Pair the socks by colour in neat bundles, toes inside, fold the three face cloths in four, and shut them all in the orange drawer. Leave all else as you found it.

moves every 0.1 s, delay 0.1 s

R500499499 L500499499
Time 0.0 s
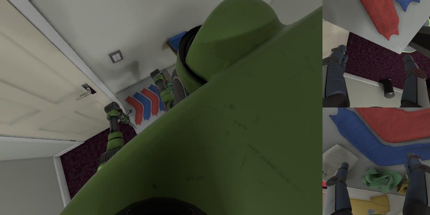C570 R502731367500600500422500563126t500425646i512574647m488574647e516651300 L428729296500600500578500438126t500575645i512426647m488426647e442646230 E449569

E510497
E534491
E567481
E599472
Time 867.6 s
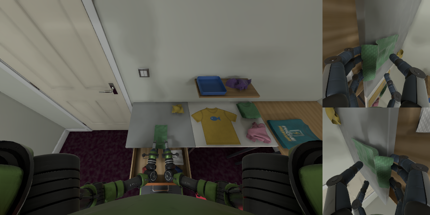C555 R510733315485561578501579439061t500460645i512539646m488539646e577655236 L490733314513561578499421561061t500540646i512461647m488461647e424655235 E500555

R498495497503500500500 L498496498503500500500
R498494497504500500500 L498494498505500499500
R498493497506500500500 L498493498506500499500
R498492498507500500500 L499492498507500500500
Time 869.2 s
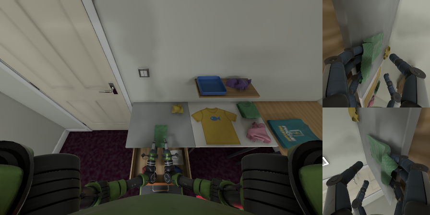C555 R509727317485540590501591459061t500460645i512539646m488539646e571657239 L489727317513541590499409541061t500540646i512461647m488461647e429656237 E500555

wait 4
R500499500 L500499498
L501499496
L501498494501500501500
R500499499 L501498493
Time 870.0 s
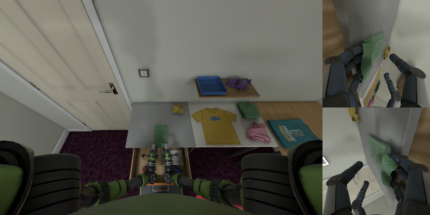C555 R509727317485541590501591459061t500460645i512539646m488539646e571657239 L489727316513541590499409541061t500540646i512461647m488461647e429656237 E500555

R501498498500499500500 L500498492
L501499491
R501498498 L501500490
R501497498 L501501490
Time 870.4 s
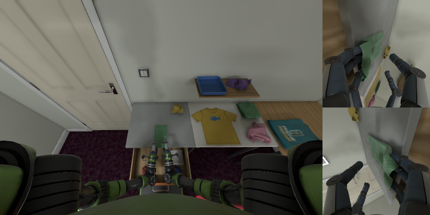C555 R509726317484541590501591459061t500460645i512539646m488539646e572656238 L489726313513540591500409540061t500540646i512461647m488461647e428656238 E500555

R500496498 L500502490
R500496498 L500503491
R500496497 L501504492
L501504494
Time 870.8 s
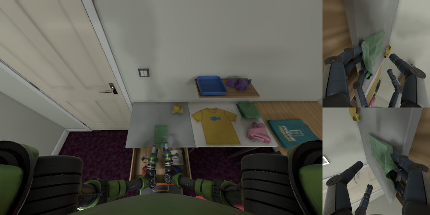C555 R509725316484541590501591459061t500460645i512539646m488539646e573656238 L489727311513540591500409540061t500540646i512461647m488461647e427656240 E500555

R500497498 L501504495
R500497499 L500503496
R500497499 L500502497
hold
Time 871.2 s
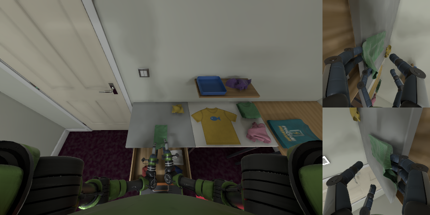C555 R509725316484541590501591459061t500460645i512539646m488539646e574656238 L489728309513540591500409540061t500540646i512461647m488461647e428656241 E500555

hold
hold
R500501499 L500500500
R500501498501500500500 L500500501
R500502497 L500501502
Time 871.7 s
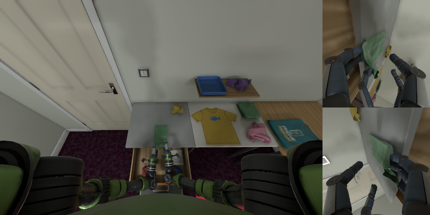C555 R509724316484541590501591459061t500460645i512539646m488539646e574656238 L489729309513540591500409540061t500540646i512461647m488461647e428656241 E500555

R500503496 L500501502
R499503496 L500501503500499500500
R499504496500501500500 L500500503
R499504496 L500500504
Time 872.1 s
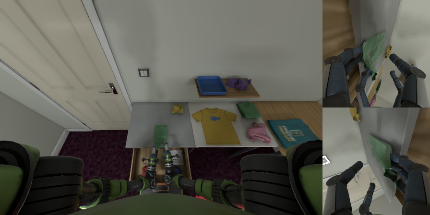C555 R509726314484540590501592460061t500460645i512539646m488539646e573656239 L489729310512540591499409541061t500540646i512461647m488461647e429656241 E500555

R500505496 L500500504
R500504496 L500499504
R500504496 L500499504
R499504497 L500499504
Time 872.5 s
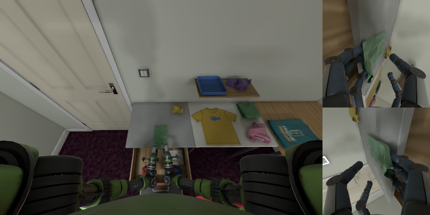C555 R509727313485540590501592460061t500460645i512539646m488539646e572657240 L489729311512540591499409541061t500540646i512461647m488461647e430656240 E500555

R499503497
hold
hold
hold
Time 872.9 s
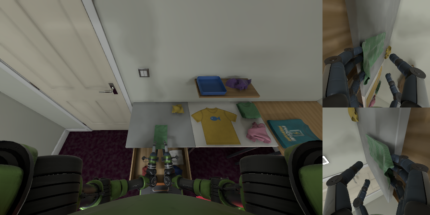C555 R508728313485540590501592460061t500460645i512539646m488539646e571657240 L489729312512540591499409541061t500540646i512461647m488461647e430656240 E500555

L500499499
L500499497
L499499495500501500500
L499500493
L499500492
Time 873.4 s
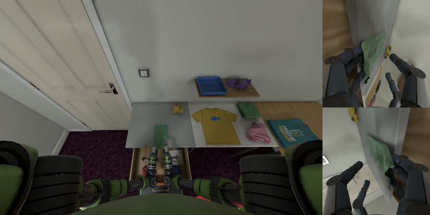C555 R508728313485540590501591460061t500460645i512539646m488539646e571657240 L489729311512540591500409541061t500540646i512461647m488461647e429656240 E500555

L500500491
L501501491
L500502492
L500504493
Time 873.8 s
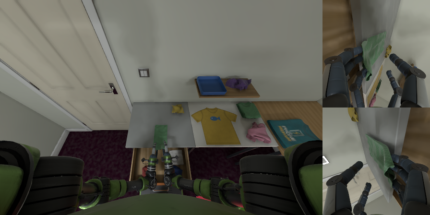C555 R509728313485540590501591460061t500460645i512539646m488539646e571657240 L489729308513540591500409541061t500540646i512461647m488461647e429656241 E500555

L500505494
L501506495
L500508496
L500508498
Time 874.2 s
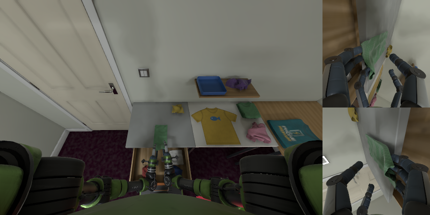C555 R508728313485540590501591460061t500460645i512539646m488539646e571657240 L489731307513540591500409541061t500540646i512461647m488461647e430657242 E500555

L500508499
L500508500
L500508500
L500506500
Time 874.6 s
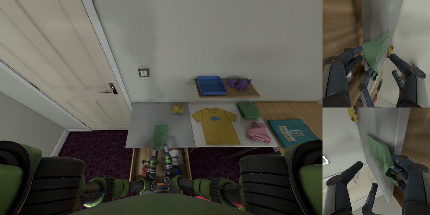C555 R508728313485540590501591460061t500460645i512539646m488539646e571657240 L489734307513540591500409540061t500540646i512461647m488461647e433657242 E500555

L500505500
hold
hold
hold
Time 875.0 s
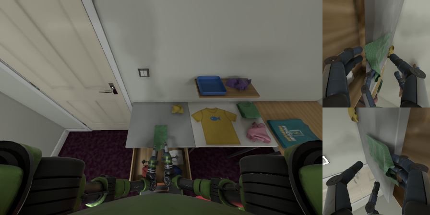C555 R508728313485540590501591460061t500460645i512539646m488539646e571657240 L489735307513540591500409541061t500540646i512461647m488461647e435657243 E500555

L500500500
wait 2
L501501501
L501502503
L501503505
L501503507
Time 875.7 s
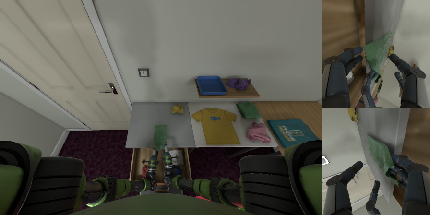C555 R508728313485540590501591460061t500460645i512539646m488539646e571657240 L489736308513540591500409541061t500540646i512461647m488461647e436657243 E500555

L501501509
L501499510
L500497509
L501494507
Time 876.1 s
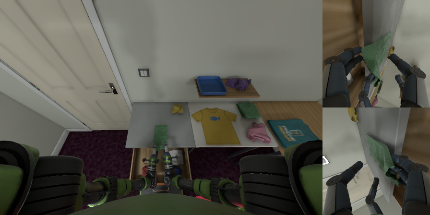C555 R508728313485540590501591460061t500460645i512539646m488539646e571657240 L490736311513540591500409541061t500540646i512461647m488461647e437658242 E500555

L500491504
L500489502
L500488501
L500489500
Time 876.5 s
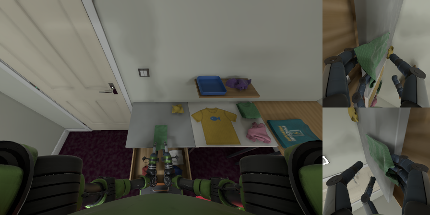C555 R508728313485540590501591460061t500460645i512539646m488539646e571657240 L490733312513540591500409541061t500540646i512461647m488461647e435657241 E500555

L500490500
L500492499
hold
hold
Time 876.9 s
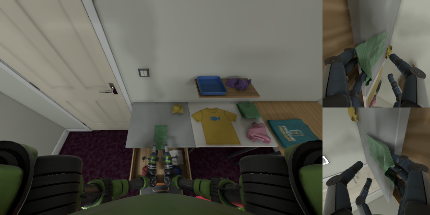C555 R508728313485540590501592460061t500460645i512539646m488539646e571657240 L490730312513540591500409541061t500540646i512461647m488461647e431657240 E500555

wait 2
R500501499t500504500i500496500m500496500 L500501499t500496500i500504500m500504500
R500502499t500505500i500495500m500495500 L500502499t500495500i500505500m500505500
R500503498t500505500 L500503498t500495500i500505500m500505500
R500503498t500505500i500495500m500495500 L500503498t500495500i500505500m500505500
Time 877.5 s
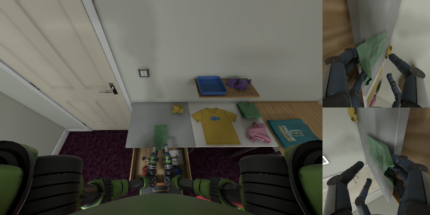C555 R508728312485540590501592460055t500464645i512536646m488536646e571657241 L490731312513540591500409541055t500536646i512464647m488464647e431657240 E500555

R500503498t500505500i500495500m500495500 L500503498t500495500i500505500m500505500
R500503498t500505500i500495500m500495500 L500503498t500495500i500505500m500505500
R500503498t500505500i500495500m500495500 L500503498t500494500i500505500m500505500
R500504498t500505500i500495500m500495500 L500503498t500494500i500505500m500505500
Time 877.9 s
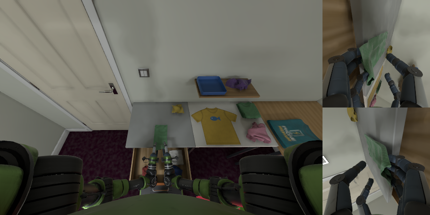C555 R508729312485540590501592460044t500469645i512530646m488530646e570657241 L490732312513540591500409541044t500531646i512469647m488469647e432657241 E500555

R500503498t500505500i500495500m500495500 L500503498t500494500i500505500m500506500
R500503498t500505500i500495500m500495500 L500503498t500494500i500505500m500506500
R500503498t500505500i500495500m500495500 L500503498t500494500i500505500m500506500
R500503498t500505500i500495500m500495500 L500503498t500494500i500505500m500506500
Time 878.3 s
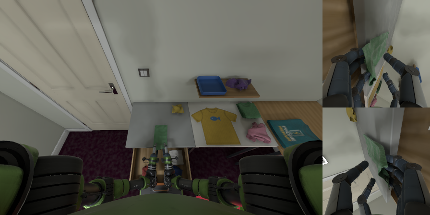C555 R509731311485540590501592460033t500475645i512525646m488525646e569657241 L490733311513540591500409541031t500524646i512475647m488476647e434657241 E500555

R500503498t500505500i500495500m500495500 L500503498t500494500i500505500m500506500
R500503498t500505500i500495500m500495500 L500504498t500494500i500505500m500506500
R500504498t500505500i500495500m500495500 L500504498t500494500i500505500m500506500
R500504498t500505500i500495500m500495500 L500503498t500494500i500505500m500506500
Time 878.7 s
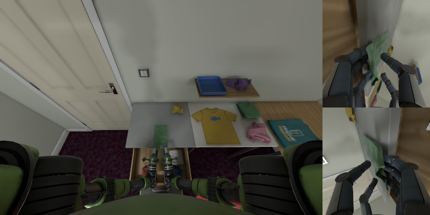C555 R508732311485540590501592460022t500481645i512519646m488519646e568657242 L490734311513540591500409541018t500517646i512480647m488482647e435657242 E500555

R500503498t500505500i500495500m500495500 L500503498t500494500i500505500m500506500
R500503498t500505500i500495500m500495500 L500503497t500494500i500506500m500506500
R501503498t500505500i500495500m500495500 L500503497t500494500i500506500m500506500
R501503498t500505500i500495500m500495500 L500503498t500494500i500506500m500506500
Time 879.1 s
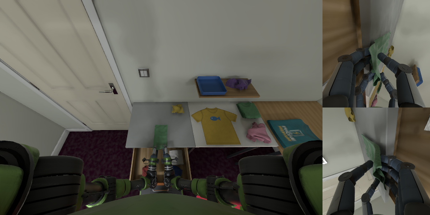C555 R508733311485540590501592460012t500486645i512515646m488515647e567657242 L490735310513540591500409541007t500511646i512485647m488488647e436657242 E500555

R500503498t500505500i500495500m500495500 L500503498t500494500i500506500m500506500
R500503498t500505500i500495500m500495500 L500504498t500494500i500506500m500506500
R500503498t500505500i500495500m500495500 Lt500494499i500507499m500508499
R500503498t500505500i500495500m500494500 L500503498t500497498i500508499
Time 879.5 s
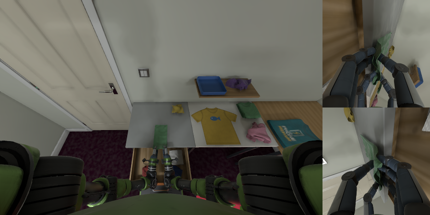C555 R509734310485540590501592460001t500491646i512509647m488510647e566658242 L490736309513540591500409541000t500507647i512490648m488491649e437658242 E500555

Rt500506500i500495500m500493499 Li500508499m500505498
Ri500494500m500492499 Lt500494497i500506498m500506497
Rt500502498i500493499m500496498 Lt500488496i500506497m500509496
R500500499t500509496i500494497m500491496 Lt500483493i500509495m500513495
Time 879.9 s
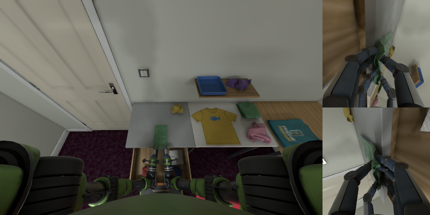C555 R509735310485540590501592460000t500492648i512506648m488509649e565658243 L490737309513540591500409541000t500509647i512494648m488493648e438658243 E500555

Rt500515493i500490495m500486494 Lt500481491i500512494m500515493
Rt500519491i500488493m500484493 Lm500516493
Ri500488494
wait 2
R501497499498500500500 L500496498497500500500
R501493497495500500500 L500491497494500500500
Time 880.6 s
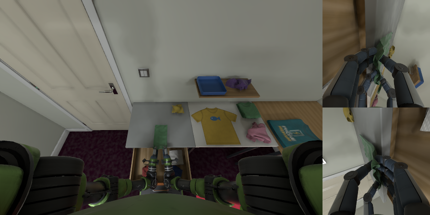C555 R509735310485540590501591459000t500493647i512505647m488508648e565658243 L490737309513541590499409541000t500507647i512493648m488493649e437658242 E500555

R501487495490500500500 L500483495490500500500
R501482493485500500500 L499476494486500499500
R502476492481500500500 L500470492482500499500
R502471491480500500500 L500467492480500499500
